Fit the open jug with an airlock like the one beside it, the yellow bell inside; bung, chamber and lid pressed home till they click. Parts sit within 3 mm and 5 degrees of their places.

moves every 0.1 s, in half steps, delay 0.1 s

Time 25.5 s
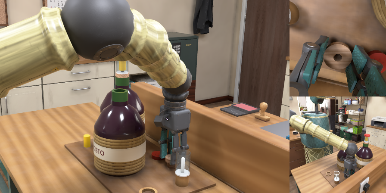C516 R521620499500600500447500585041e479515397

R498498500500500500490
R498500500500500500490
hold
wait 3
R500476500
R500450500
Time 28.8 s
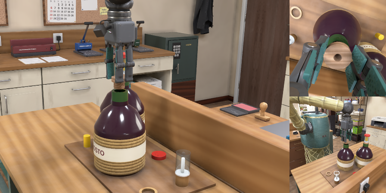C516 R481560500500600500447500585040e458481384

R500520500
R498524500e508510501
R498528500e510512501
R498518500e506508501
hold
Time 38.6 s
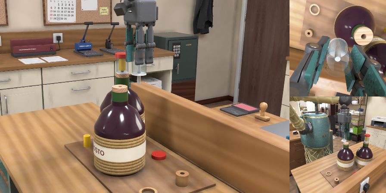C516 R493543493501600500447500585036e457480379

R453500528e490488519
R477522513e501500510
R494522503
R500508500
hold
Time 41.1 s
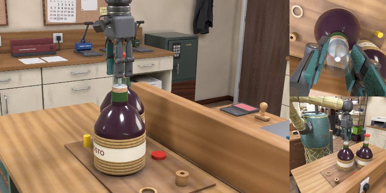C516 R482556500502600501447500585036e457480383

R498496498
hold
hold
hold
hold
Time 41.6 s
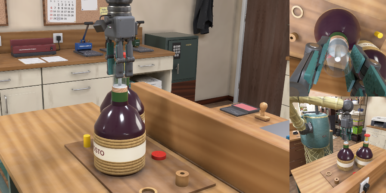C516 R482556500501600501447500585036e457480383

R498494498498500502521
hold
hold
hold
hold
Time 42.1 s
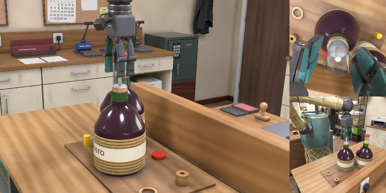C516 R482555499500600500447500585058e457480383

hold
hold
R498478500
R498450500
R496418502e482478500
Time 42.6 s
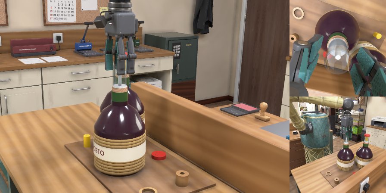C516 R482552499500600500447500585058e457479383

R489404509500500500494e479476507
R477420525e476476521
R461454539500500500487e478478535
R443502558e484484548
R432540569500500498495e489492560
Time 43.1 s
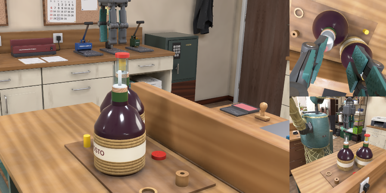C516 R475533506500600501447499585044e451473387

R427560574e492498567
R425562574e493500569
R426566570500500502500e493504571
R432574565e495510571
R448592553e502516562
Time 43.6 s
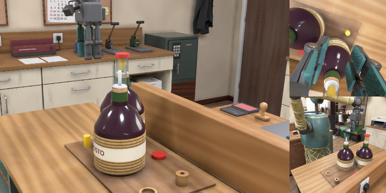C516 R456550525500600499447501585038e448472406

R462606537e509524553
R478614521e517530540
R489618509e522534533
R496622502e524536531
R500622500e524540533
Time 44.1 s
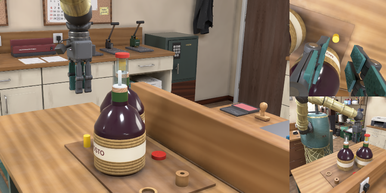C516 R448580533500600499447500585038e451479420

R500618500e522540533
R500608500e518540534
R500584498e513532527
R498556500e508522519
R500528500e505510509
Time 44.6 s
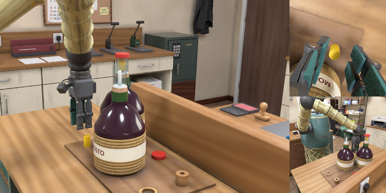C516 R448608533500600500447500585038e456489429

Re502504502
hold
hold
R502512502
R506526501
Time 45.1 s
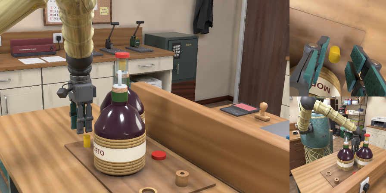C516 R448610533500600500447500585038e457491430

R506530501
R502526500
R500514500
R500504500
hold
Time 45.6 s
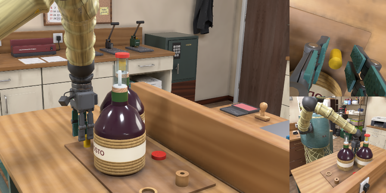C516 R449616533500600500447500585038e457493433

R498500500500500498482
hold
R498500500500500500500
R500500500
hold
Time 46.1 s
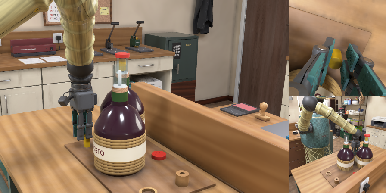C516 R449617533500600500447500585022e457493433

hold
hold
R500476500e502494488
R500448500e499482476
R500414498500496500500e490468467
R500390500500492500500e485462462
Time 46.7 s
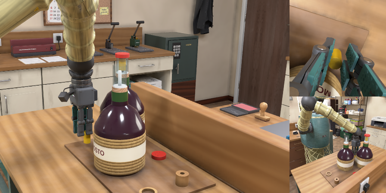C516 R449609533500600500447500585022e456489429

R500378500500490500500e485462460
R500378500498486500500e485466462
R502378498498484500500e485468464
R507380491498484500500e487470463
R521388473498484500500e494476450
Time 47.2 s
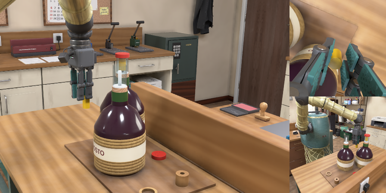C516 R450576532500600500437500577022e452479418

R539398455498484500500e502484435
R553410441498484500500e507490427
R560416434500486500500e509492424
R562420430498488500500e507494425
R562420430498490500500e503496429
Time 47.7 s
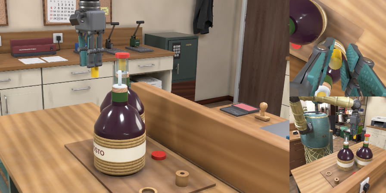C516 R462549518500600500426501568022e453476398

R562418430498494500500e500496434
R558424432e497496442
R551444441e498498452
R541470455e501502464
R527504474e505506479
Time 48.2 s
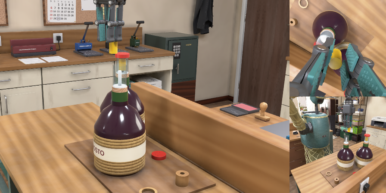C516 R477531500500600499424500565022e454476383

R513528488e509510489
R502526498
hold
hold
hold
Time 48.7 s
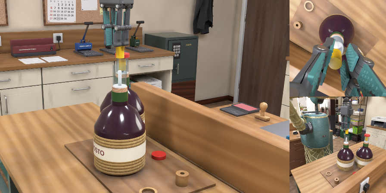C516 R480534497500600499424501565022e455477381

R500512498502500498500
R498522496
R498528496
R500530500
R500534500
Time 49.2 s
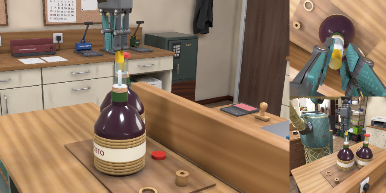C516 R479538497501600499424501565022e455478380

R500532500e512512497
R500528500e512512497
R500524500e508508499
R498514500e504504499
R498506500
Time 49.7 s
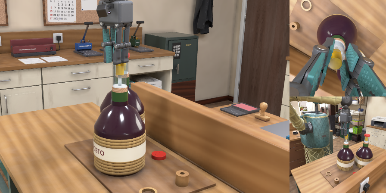C516 R480547497501600499424501565022e458480380

hold
hold
hold
R498500500500500500512
hold
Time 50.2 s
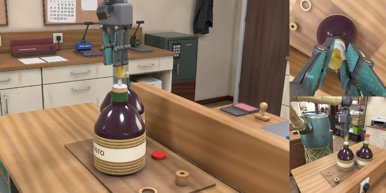C516 R479548497501600499424501565022e458481379

hold
hold
hold
hold
hold
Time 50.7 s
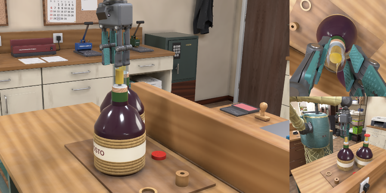C516 R479548497501600499424501565034e458481379

hold
hold
R500478502500500500506
R507456505500500500512
R526448517500498500500
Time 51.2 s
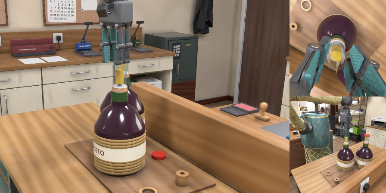C516 R480545497501600499424501565039e457480380

R550458530500496500506e505506538
R577492547500492500500e521524556
R590524555500488500505e529536569
R589554553500484500500e535546566
R578574546500484498503e535552556
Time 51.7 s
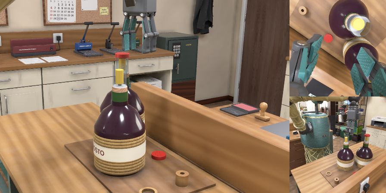C516 R497541507500600500419500559058e460483392

R561592535502484498500e534552542
R546606526502484498500e532554528
R531614518502486500500e533554518
R522618511500486500500e530552512
R511620505500486498500e529550506
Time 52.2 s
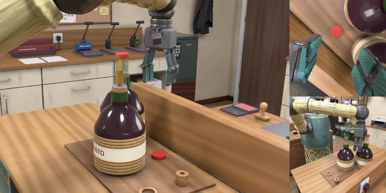C516 R511568515500600500412500547062e469498403

R504620503502486498500e527548503
R502616502502492500500e525548503
R500618500500496500500e523550505
R500614500e519546508
R498604500e517544510
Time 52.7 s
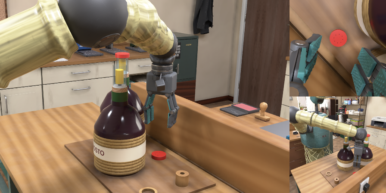C516 R512601516500600500408500539062e476512405

R498580500
R498556498
R500526500502500500500
hold
hold
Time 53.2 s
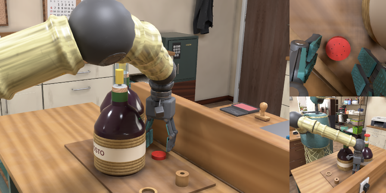C516 R512617516500600500408500539062e479519407

R498498500
R498502500
R498516500
R498530500
R500536500
R500530500
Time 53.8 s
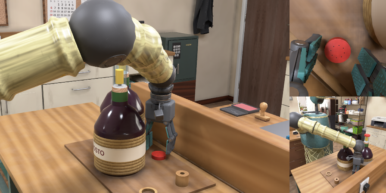C516 R512620516500600500408500539062e480521408

R500518500
hold
R498500500
R498498500500500500460e502504500
R500500500500500500460e502504498
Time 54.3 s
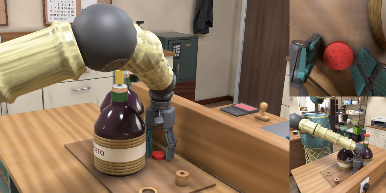C516 R512625516500600500408500539062e480522409

R500500500500500500460e502504498
R500500500500500500460
R500500500500500500490
R500500500500500500490
R498500500500500500490
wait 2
R500500500
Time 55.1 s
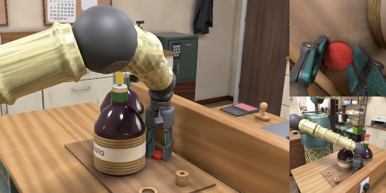C516 R512625516500600500408500539044e480523408

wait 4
R500500498
hold
hold
hold
R500478500
R500452500
R498418500e488464487
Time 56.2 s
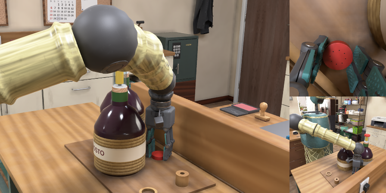C516 R512623515500600500408500539044e480522408

R498396502e486458484
R500384502502500498500e483452480
R500382500504500498500e481450480
R498382500504500498500e479452480
R498380500504500498500e478454485
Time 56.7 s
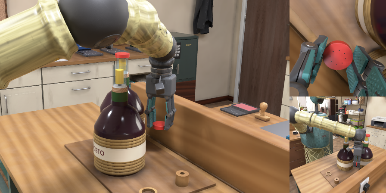C516 R512593515502600503408501539044e475508402

R496382499504500499500e478456485
R492382497504500499500e478456483
R485382492504500498500e475454481
R476386487504500498500e473454475
R461394479e472454467
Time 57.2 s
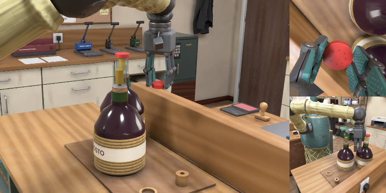C516 R510563514503600506408501539044e470497398

R446404471502500498500e472454457
R426422461e471456445
R413442453e472462437
R411464453e474472439
R420484458e481480446
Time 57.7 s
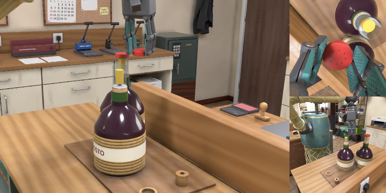C516 R494540505506599509408502539044e462485384

R448510472
R476526487
R494526497
hold
hold
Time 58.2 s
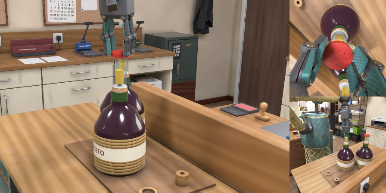C516 R482541499505600508408501539044e459483376

hold
R498512500
R498524500502500500500
R498526500
R498520500
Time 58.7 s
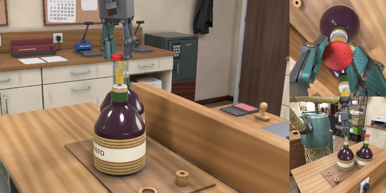C516 R481544499505600509408501539044e460484375

R500514502
R500508502500502502500
R501504504500516502500e501502504
R503502506500530502500
R501502506499534504500
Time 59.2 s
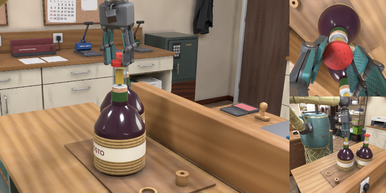C516 R482548499504600509410500544044e461485376

R499504504495534505500
R498506502489530505500
R500508502487522506500
R500516502491510505500e505504522
R500528500e511512509
